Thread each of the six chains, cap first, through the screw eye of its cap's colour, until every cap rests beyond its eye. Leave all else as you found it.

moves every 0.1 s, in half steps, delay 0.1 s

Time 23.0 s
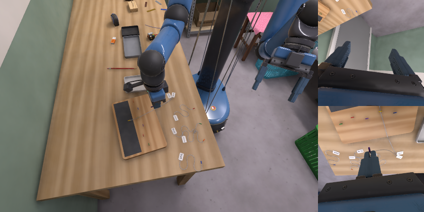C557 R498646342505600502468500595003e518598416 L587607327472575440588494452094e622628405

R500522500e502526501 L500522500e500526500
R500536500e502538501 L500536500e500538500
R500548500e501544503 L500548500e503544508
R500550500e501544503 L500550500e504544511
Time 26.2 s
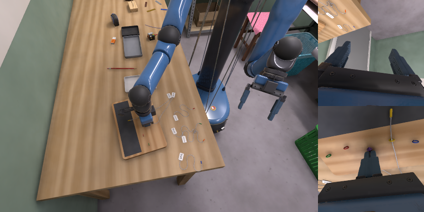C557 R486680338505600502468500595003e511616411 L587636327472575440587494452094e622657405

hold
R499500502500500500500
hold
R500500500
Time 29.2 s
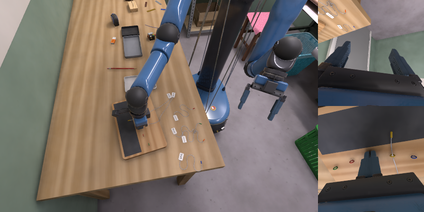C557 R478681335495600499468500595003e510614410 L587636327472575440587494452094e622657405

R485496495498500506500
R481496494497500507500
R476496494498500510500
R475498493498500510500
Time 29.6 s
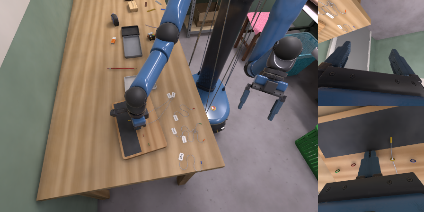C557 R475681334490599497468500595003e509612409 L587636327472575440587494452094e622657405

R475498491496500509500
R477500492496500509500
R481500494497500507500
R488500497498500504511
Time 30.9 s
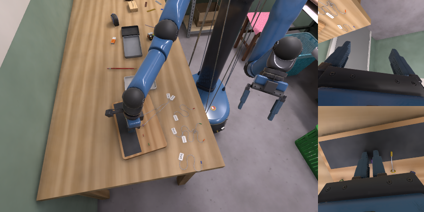C557 R468679331482598494468500595014e508610408 L587636327472575440587494452094e621657405

R476434505496506500500 L468518473513490501460
R460408507494510499500 L445538450523482501460
R442398508492512499500 L430552439530476500460
R433398508491514496500 L427560438533472499460
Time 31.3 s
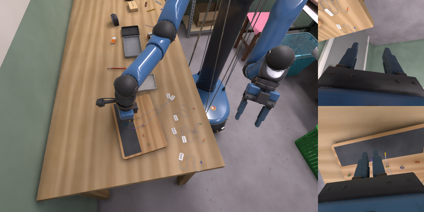C557 R460661332482598490474505597014e504610410 L576644317479584450593501463054e614652396

R425400511489514495500 L429564438531470498460
R425402513488514497500 L430566441529472498500
R427408512490514498500 L435566443528474497500
R428414510490514498500 L440564448524474495500
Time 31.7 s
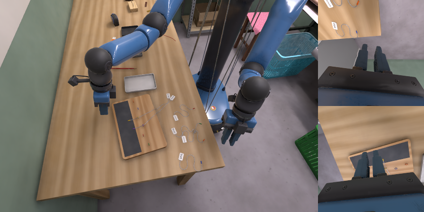C557 R443640335483597484485514598014e494599411 L561658303490594467599505485014e603641383

R440430509491512496500 L449560456519476495500
R456450507494508498500 L457552464515480496500
R465460505496506500500 L462548468515482496500
R472466505496504500500 L469548471512486497500
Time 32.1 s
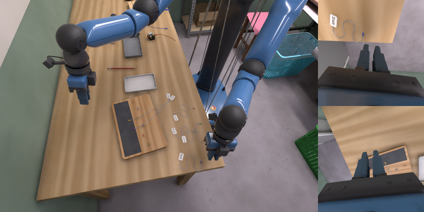C557 R432627336483597480493519598014e487587412 L550671295499598480600501502014e594627372

R476474505 L474550475508490497500
R484482502 L479546482504492500500
L489528491502496501500
L499514497
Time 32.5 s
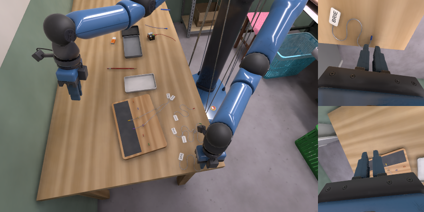C557 R428623336484596479493520598014e485581412 L546680291502599485600500508014e589614366

L500504500
hold
hold
hold
L499510502
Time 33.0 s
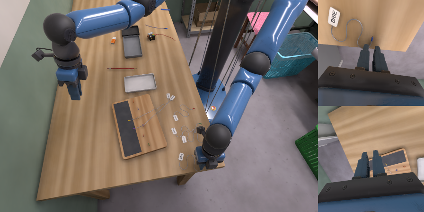C557 R428623336483596479493520598014e485581412 L546681291501599484600500508014e589614366

L497518501500502500500
L497516501
L499512502
R499498502 L500508500
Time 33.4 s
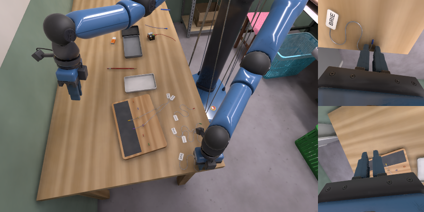C557 R428623336483596479493520598014e485581412 L546684291501599485600500507014e589613366

L500504500
hold
hold
L500500500500500500486
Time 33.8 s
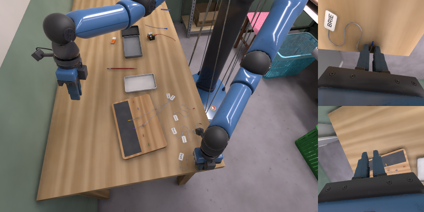C557 R428623337483596479493520598014e485581412 L546685291501599485600500507014e589612365

hold
hold
hold
hold
L502492501
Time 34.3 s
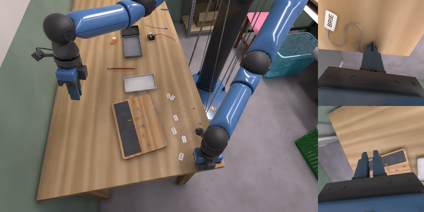C557 R428623337483596479493520598014e485581412 L545685291501599485600500507002e588612365

L502484501
L500488500
hold
hold
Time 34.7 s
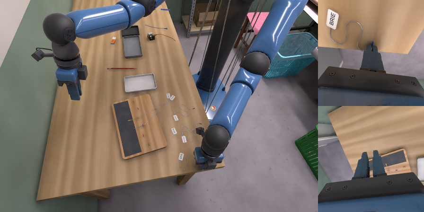C557 R428623337483596479493520598014e485581412 L546683291501599485600500507002e589613366

R500486500 L499484502
R500470500498502499500 L496464505
R502454501 L485440520499496502500
R501448503 L471422536501488503500
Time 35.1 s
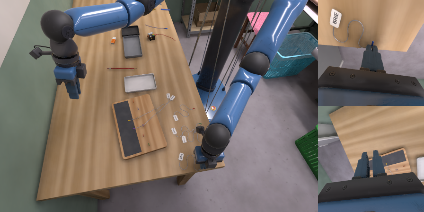C557 R428619336484596479494521598014e485578412 L545678292501599484600500507002e589617368

R501456503 L457420553502474505500
R499472502 L445428566503462508500
R500486500 L439442576504456511500
L434452581506452511500
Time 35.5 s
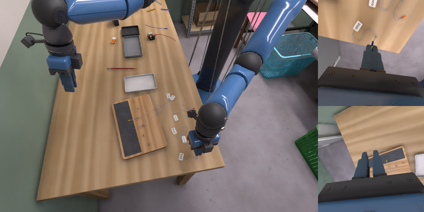C557 R428611337484596478494521598014e484572412 L534661304499599485596505529002e584620374

L432460586506450511500
L430464585506452511500
L429472589506454511500
L428476591506454511500
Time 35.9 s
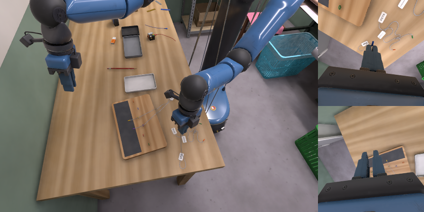C557 R428611337484596479494521598014e484572412 L519653323495599488578511562000e576621382

L427484593509452510500
L427490593509452510500
R500500500 L427498593509450510500
L429508593509446510500
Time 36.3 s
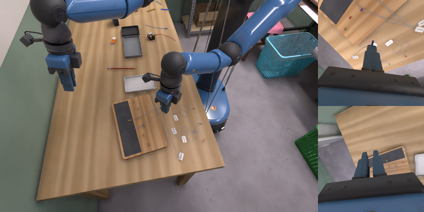C557 R428611337484596479494521598014e484572412 L502650343491599491549512586000e569620391

L438524587510444511500
L450542574510442511500
L471562553512440512500
L491576531512440512500
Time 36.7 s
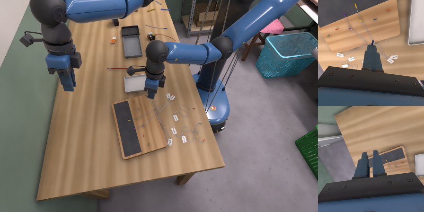C557 R428611337484596478494521598014e484572412 L489657361487599493507508599000e566623400

L506582511511452509500
L513574501507470505500
L511552496504484502500
L505528498
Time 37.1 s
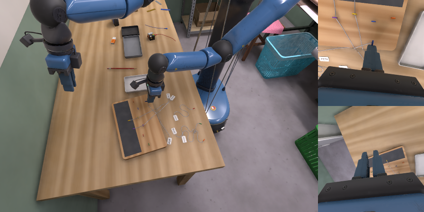C557 R428611336484596479494521598014e484572412 L491674364484599495475500597000e571629401

L503510499
hold
L500498500
hold
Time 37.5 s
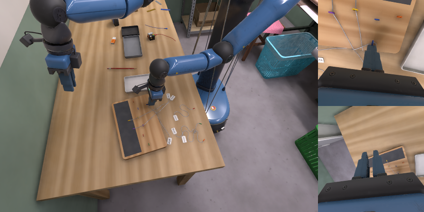C557 R428611337484596478494521598014e484572412 L491676363484599496474500597000e571630401

hold
hold
L490508498
L478518495
L474518495
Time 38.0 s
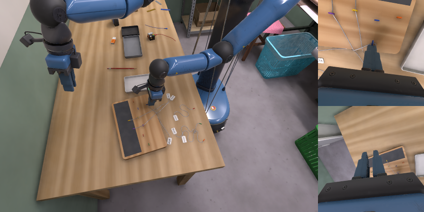C557 R428611337484596478494521598014e484572412 L489677363484599496474500597000e569627401

L474516495
L474512495
L476508496
L482502497
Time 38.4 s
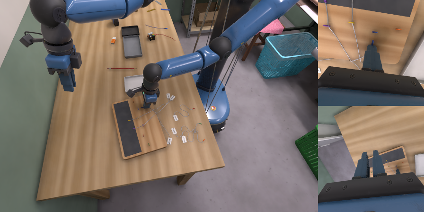C557 R428611336484596478494521598014e484572412 L483681362484599496474500597000e564619399

L488500497499500502500
L490502498
L490502498
L490502498
